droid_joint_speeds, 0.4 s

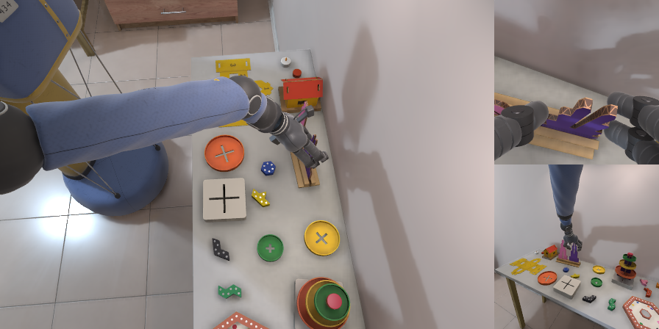R joints 110 29 -130 95 -32 -9 -151, 987 -115 159, 54 22 -81, 54 -83 13, 55, tips 0 -39 176, 15 39 178, -15 39 178. Torso joints 703. Base. Camera 930 -604 1038, -11 40 -91, 97 24 -2

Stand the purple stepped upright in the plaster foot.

[0.00, 0.00, 0.00, 0.00, 0.00, 0.00, 0.00, 0.70, 0.000, 0.022, 0.000, 0.000, -0.022, 0.000, 0.000, -0.022, 0.000, 0.000, 0.000, 0.000, 0.000]
